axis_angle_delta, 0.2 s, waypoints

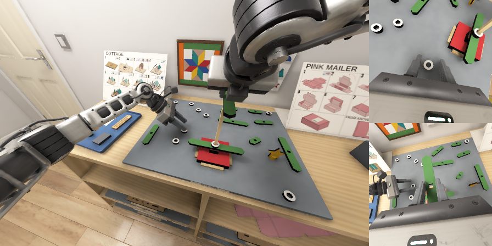R 426 -113 256, 69 -16 -70, -22 -98 1, 25. L 539 9 55, 0 -71 -71, -100 -1 0, 44. Base. Head 1 39. Camera 125 2 400, 77 1 -63, 1 -100 0

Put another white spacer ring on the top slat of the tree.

right position: -0.8 0.8 -2.2; rotation: 0.05 0.21 -0.98 2.0; gripper: 0.0
left position: 0.0 -0.1 0.0
head: 1.0 0.0
